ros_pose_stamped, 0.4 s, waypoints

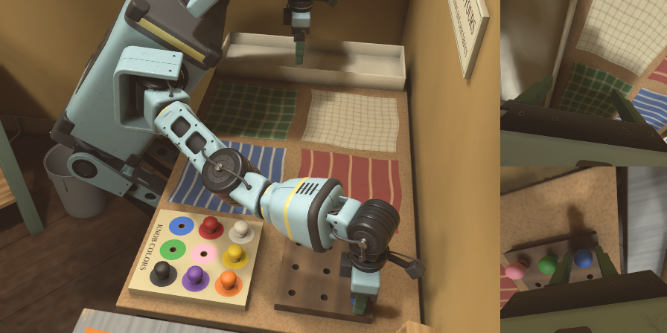R 530 -697 842, 2 2 -100, -14 -99 -2, 44. L 431 29 961, 0 0 -100, 0 -100 0, 110. Base. Camera 346 -1299 1730, -3 74 -67, 100 3 -1
right_pose: {position: {x: 0.5301, y: -0.6972, z: 0.8423}, orientation: {x: -0.997, y: 0.071, z: -0.007, w: 0.009}}
right_gripper: {position: 0.0438}
left_pose: {position: {x: 0.4311, y: 0.0293, z: 0.9615}, orientation: {x: 1.000, y: 0.000, z: 0.000, w: 0.000}}
left_gripper: {position: 0.1100}
base: {forward: 0.0000, left: 0.0000, turn_left: 0.000}

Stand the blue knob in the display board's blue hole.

right_pose: {position: {x: 0.5300, y: -0.6972, z: 0.8426}, orientation: {x: -0.997, y: 0.071, z: -0.007, w: 0.008}}
right_gripper: {position: 0.0338}
left_pose: {position: {x: 0.4311, y: 0.0294, z: 0.9615}, orientation: {x: 1.000, y: 0.000, z: 0.000, w: 0.000}}
base: {forward: -0.0001, left: 0.0000, turn_left: 0.000}
